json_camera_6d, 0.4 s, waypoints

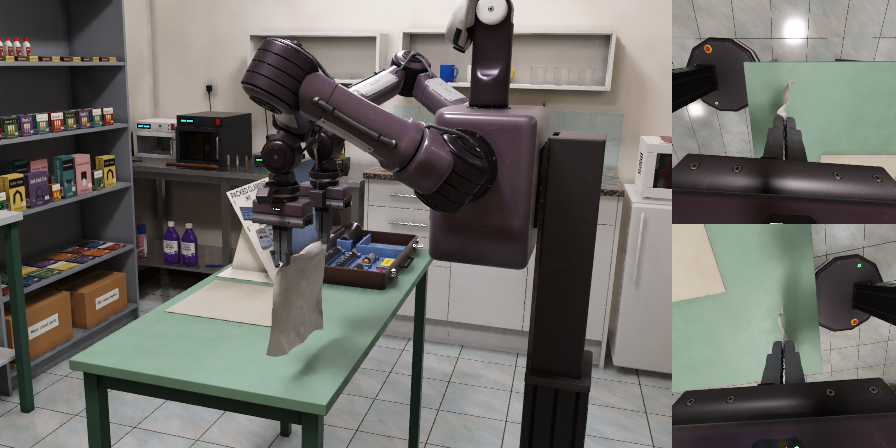R -28 31 1537, -2 97 23, 92 11 -38, 2. L -105 70 1361, -1 97 23, -92 -10 39, 2. Base. Camera 650, 2 -97 -23
{"right": {"position": [-0.028, 0.031, 1.537], "rotation": [0.393, -0.203, 0.897, 0.919, 0.107, -0.379], "gripper": 0.002}, "left": {"position": [-0.105, 0.070, 1.361], "rotation": [-0.399, 0.209, -0.893, -0.917, -0.105, 0.385], "gripper": 0.002}, "base": [0.000, 0.000, 0.000]}

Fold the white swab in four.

{"right": {"position": [-0.028, 0.031, 1.537], "rotation": [0.393, -0.203, 0.897, 0.919, 0.107, -0.378], "gripper": 0.000}, "left": {"position": [-0.105, 0.070, 1.361], "rotation": [-0.398, 0.209, -0.893, -0.917, -0.105, 0.384], "gripper": 0.000}, "base": [0.000, 0.000, 0.000]}
